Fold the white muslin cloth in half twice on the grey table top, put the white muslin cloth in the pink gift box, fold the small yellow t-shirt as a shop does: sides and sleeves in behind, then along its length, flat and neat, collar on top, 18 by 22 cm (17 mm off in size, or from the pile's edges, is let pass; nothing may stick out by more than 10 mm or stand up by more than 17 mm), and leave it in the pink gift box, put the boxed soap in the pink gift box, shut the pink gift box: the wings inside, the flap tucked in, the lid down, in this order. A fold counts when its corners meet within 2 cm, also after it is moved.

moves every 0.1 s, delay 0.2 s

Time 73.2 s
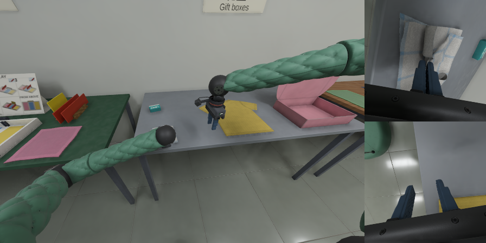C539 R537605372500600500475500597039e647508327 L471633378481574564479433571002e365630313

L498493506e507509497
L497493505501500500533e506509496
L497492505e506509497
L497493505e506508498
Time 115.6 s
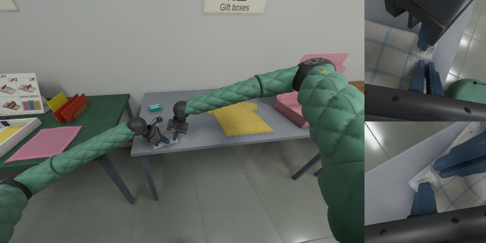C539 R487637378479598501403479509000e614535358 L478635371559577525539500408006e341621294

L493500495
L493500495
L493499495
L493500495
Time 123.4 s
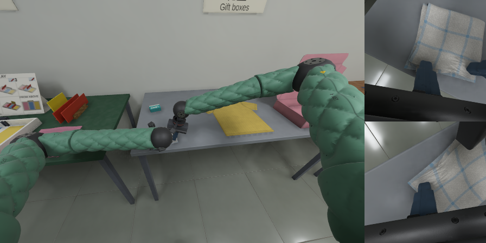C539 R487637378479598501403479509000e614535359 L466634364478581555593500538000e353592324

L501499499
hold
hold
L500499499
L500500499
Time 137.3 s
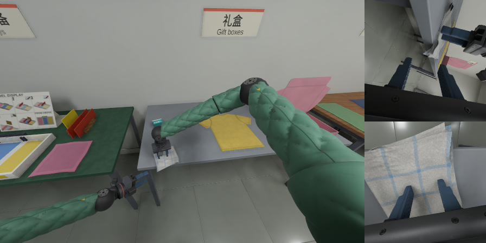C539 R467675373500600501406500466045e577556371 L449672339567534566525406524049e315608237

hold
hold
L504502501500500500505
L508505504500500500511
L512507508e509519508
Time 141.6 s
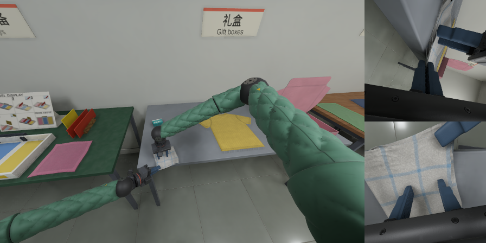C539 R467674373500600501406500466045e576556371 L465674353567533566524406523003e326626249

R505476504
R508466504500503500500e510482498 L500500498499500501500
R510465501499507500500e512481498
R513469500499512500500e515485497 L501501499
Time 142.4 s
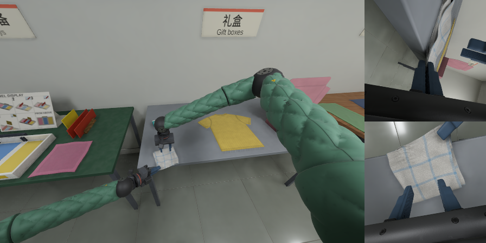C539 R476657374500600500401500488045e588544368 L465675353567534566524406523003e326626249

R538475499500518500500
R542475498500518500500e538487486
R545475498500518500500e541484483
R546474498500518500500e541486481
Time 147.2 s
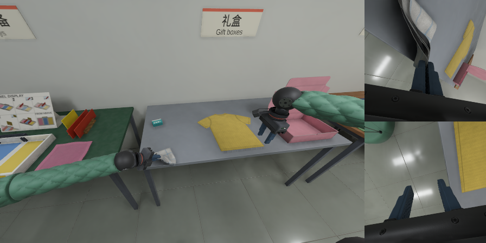C538 R599611355500600499492501600045e690549269 L465653360556565551549424543003e321604275

L504465511492503510500
L504466512492504510500e514474539
L505465513492505510500e516473540
L505466514492505510500e519475539
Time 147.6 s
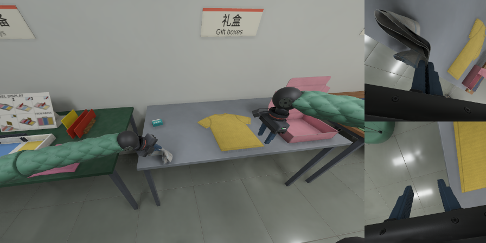C538 R599611355500600499492501600045e690549268 L467639365548578540560437549003e324594290

L506465514492505511500e522476540
L507468514493505511500e524477539
L510468514493505510500e526478539
L513470513494503508500e527481536
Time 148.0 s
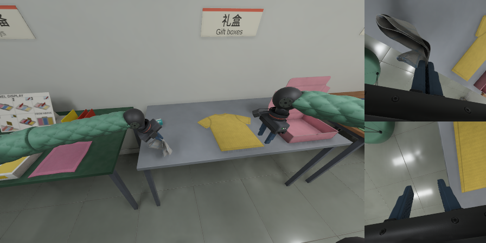C539 R599611355500600499492501600045e690549268 L470624372537589526574455550003e333580309

L518470513496502507500e528482535
L523474512497502505500e531485534
L527476511498502504500
L530478510498501503500
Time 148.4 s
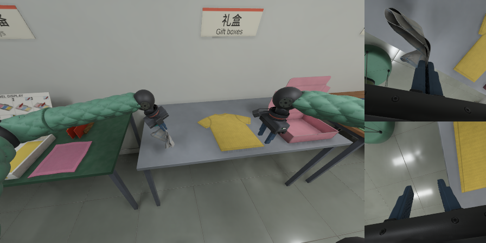C539 R598611355500600499492501600045e690549268 L477612378528594518580467550003e344571323

L531480509499501503500
L532482508499501503500
L532483507499501503500
L526487506499501502500e532492522
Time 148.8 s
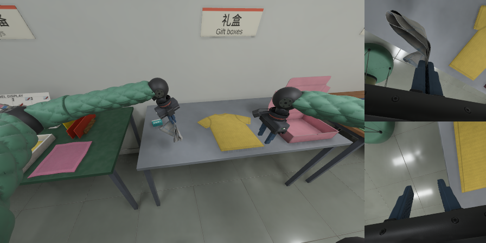C539 R598611354500600499492501600045e690549268 L490604382524596515582472549003e358567335

L517491503499500501500e520492514
L507495501e513498508
L500497499500500500500e507501504
hold
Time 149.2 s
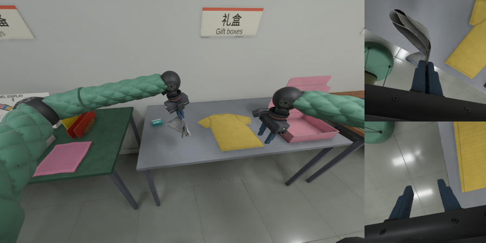C539 R598610354500600499492501600045e689549268 L498600384522597513583475549003e366563341

hold
hold
L500499499
L499499499
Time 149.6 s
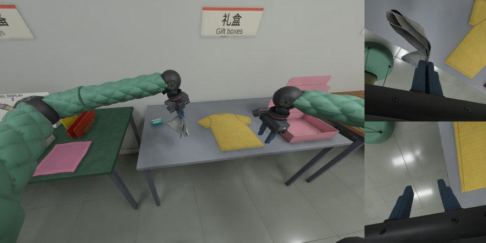C539 R598610354500600499492501600045e690549268 L499600384522597513583474549003e366562341

L498499499
hold
hold
hold
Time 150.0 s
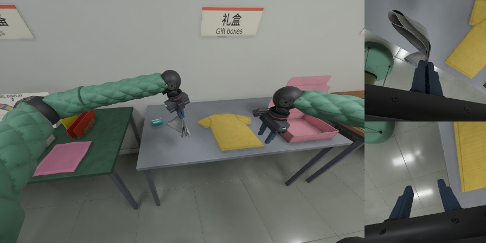C539 R598610354500600499492501600045e690549268 L498600384522597513583474549003e366562341

hold
hold
hold
hold
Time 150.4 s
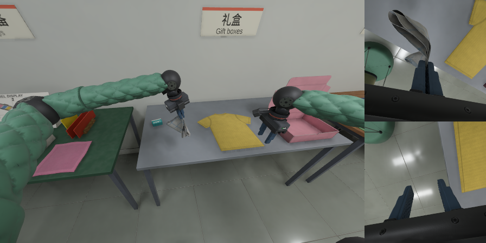C539 R598610354500600499492501600045e690549268 L498600384522597513583474549003e366562341

hold
hold
hold
hold
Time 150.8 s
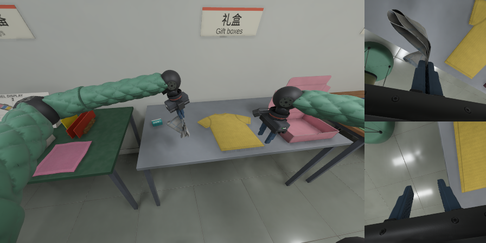C539 R598610354500600499492501600045e690549268 L498600384522597513583474549003e366562341

hold
hold
B500499500
B500497500
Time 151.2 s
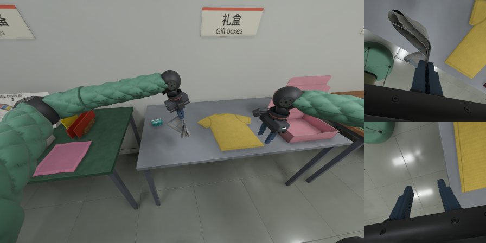C539 R598610354500600499492501600045e690549268 L498600384522597513583474549003e366562341

B501493500
B501490500
B501486500
B502483500
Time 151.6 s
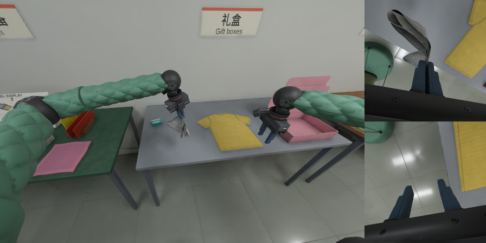C539 R599610354500600499492501600045e690549268 L499600384522597513583474549003e366562341

B502479500
B503475500
B503473500
B503470499
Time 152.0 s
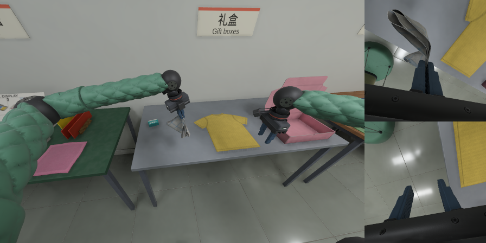C539 R599610354500600499492501600045e690549268 L499600384522597513583474549003e367562341

B503466499
B504464500
B504461500
L499499499 B504459499
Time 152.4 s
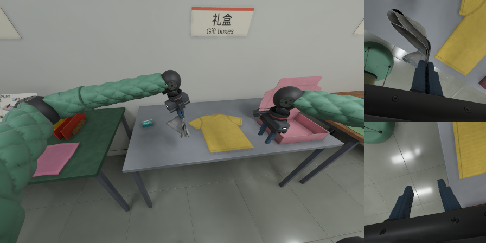C539 R599610354500600499492501600045e690549268 L499600384522597513583474549003e367562341

B504455499
B505454500
B505452500
B505450499
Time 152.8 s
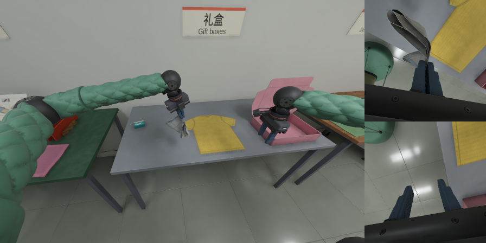C539 R598610354500600499492501600045e690549268 L499600384522597513583474549003e367562341

B505448499
B505447500
B505444500
B506443499
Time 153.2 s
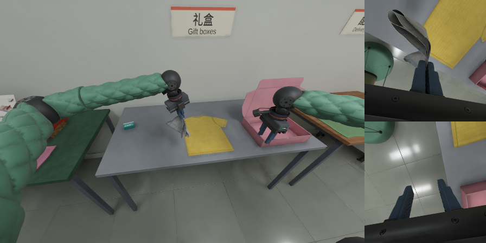C539 R598610354500600499492501600045e690549268 L499600384522597513583474549003e366562341

B506443499
B506443499
B506442500
B506442500
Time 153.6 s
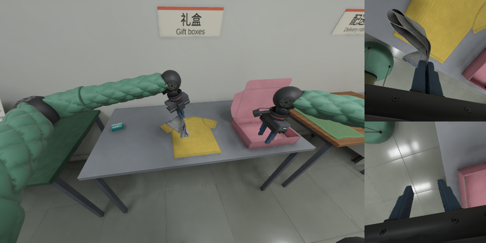C539 R598610354500600499492501600045e687549267 L499600384522597513583474549003e363562341

B506441499
B505442499
B505442499
B506443500
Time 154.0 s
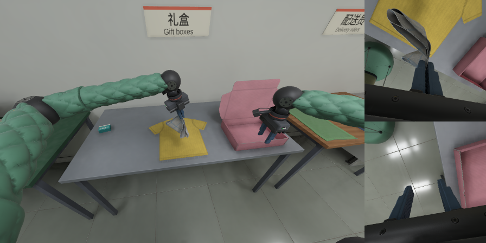C539 R598610354500600499492501600045e690549268 L498600384522597513583474549003e366562341

B506443499
B505445499
B505447499
B506447500
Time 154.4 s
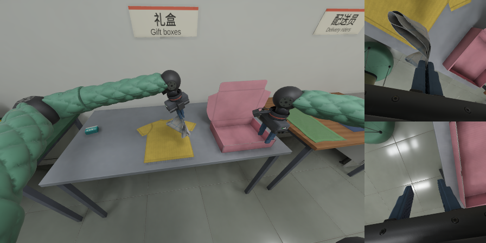C539 R598610354500600499492501600045e687549267 L498600384522597513583474549003e363562340

B506449500
B505450500
B504453499
B504454499
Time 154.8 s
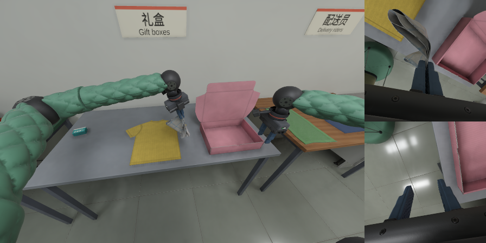C539 R598610354500600499492501600045e689549268 L498600384522597513583474549003e366563341

B505456500
B504460500
B504463500
B504465499
